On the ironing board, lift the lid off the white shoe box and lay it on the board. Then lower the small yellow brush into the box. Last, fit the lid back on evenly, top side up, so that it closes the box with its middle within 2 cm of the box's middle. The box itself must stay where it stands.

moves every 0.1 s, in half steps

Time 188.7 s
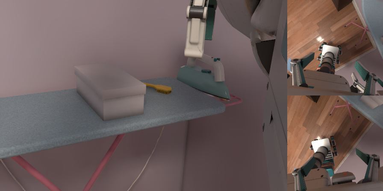C521 R527525376500600500530500596144e541489453 L484503334500600500529500596144e464452253

hold
R497502508500502500500
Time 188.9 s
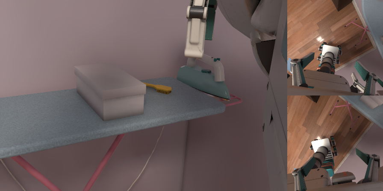C521 R527525376500600500530500596144e541489453 L484503334500600500529500596144e464452253

R491504522501504501500
R481510550503508503500
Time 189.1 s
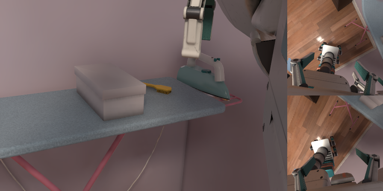C521 R525526378500600500531500595144e543490454 L484503334500600500529500596144e464452253

R468518578504514504500
R460522602504518504500
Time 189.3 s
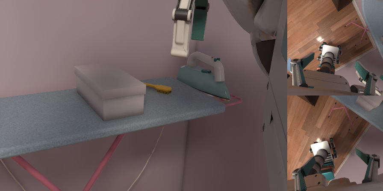C521 R522527385499600501535499594144e550492456 L484503334500600500529500596144e464452253

R455526614505522506500
R452526620505522506500
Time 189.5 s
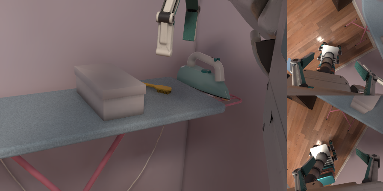C521 R518529395497600502541499591144e559496459 L484503334500600500529500596144e464453253

R452526620507522507500
R451526621507522507500
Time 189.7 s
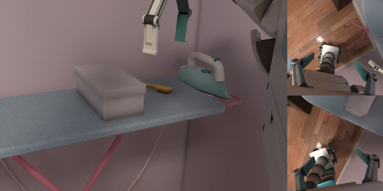C521 R514532406496600503547499588144e568499460 L484503334500600500529500596144e464453253

R451526621507522507500
R451526621508522506500
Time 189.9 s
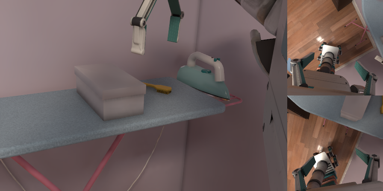C521 R510534416495600505553499585144e573502461 L484503334500600500529500596144e464453253

R452528620508522506500
R452528620508522506500
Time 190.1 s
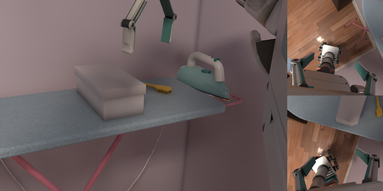C521 R506536427494600507559498581144e576504461 L484503334500600500529500596144e464452253

R451528621508522509500
R451526621508522509500
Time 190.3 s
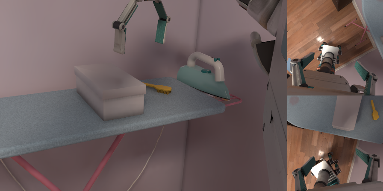C521 R502539437492599509564498577144e579506461 L484503334500600500529500596144e464452253

R451526621507522507500
R451526621508522506500
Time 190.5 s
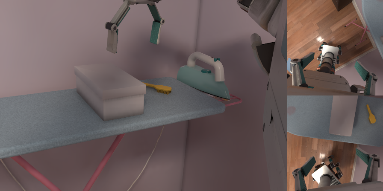C521 R497541448491599511569498572144e579507461 L484503334500600500529500596144e464452253

R449526622508522506500
R451526621508522506500
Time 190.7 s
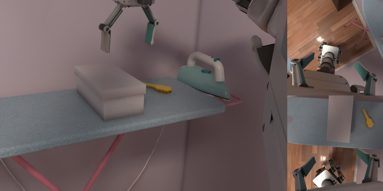C521 R493543459491599513574498568144e578507461 L484503334500600500529500596144e464452253

R451526621507522507500
R449526619508522509500
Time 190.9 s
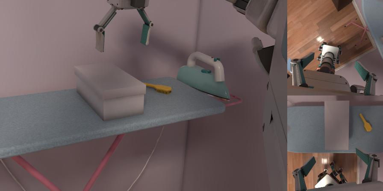C521 R489546469490598515578498563144e576508461 L484503334500600500529500596144e464452253

R448526621508522509500
R448526621508522509500
